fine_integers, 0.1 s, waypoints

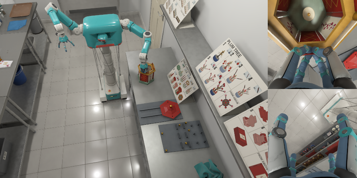R 293 -385 1283, 0 0 -100, 0 100 0, 126, tips 0 -73 123, 72 0 123, 0 72 123, -72 0 123. L 580 380 1052, 8 10 -99, -24 97 7, 1, tips 0 7 123, 7 0 122, 0 -7 123, -8 0 122. Base. Camera 1787 41 2451, -58 11 -81, 18 98 0
29307,-38493,128345,8,-31399,-7,12610,0,-7256,12321,7239,0,12327,0,7237,12328,-7239,0,12327,57998,38022,105205,-3666,30227,1316,56,0,657,12257,727,0,12229,0,-740,12298,-781,0,12226,0,0,0

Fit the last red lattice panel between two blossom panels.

29294,-38462,128300,8,-31407,-8,12610,0,-7253,12323,7235,0,12329,0,7235,12329,-7235,0,12329,58040,38002,105270,-3666,30224,1316,0,0,813,12261,779,0,12231,0,-743,12301,-783,0,12228,-31,-2,4
